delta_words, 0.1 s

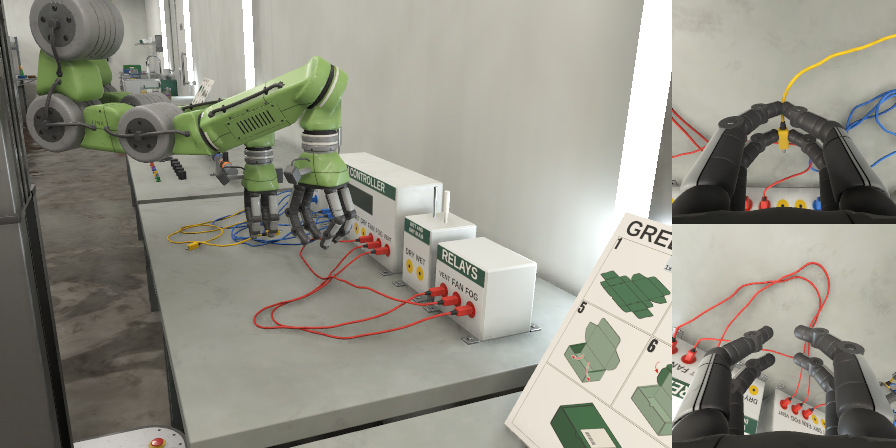R -26 308 952, 0 100 1, -86 0 51, 22, tips 18 -19 147, 18 19 146, -18 19 147, -18 -19 146. L -160 375 1196, 0 100 0, -35 0 94, 0, tips 18 2 147, 18 -8 147, -18 -12 146, -18 11 146. Base. Camera 454, 0 29 96, 100 0 0

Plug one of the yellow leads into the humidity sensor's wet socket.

R right 1 open 1t500500501i500500500m500500500r500500500 L right 0 tipaway 0t500479487i500530482m500528485r500472485 B500500500
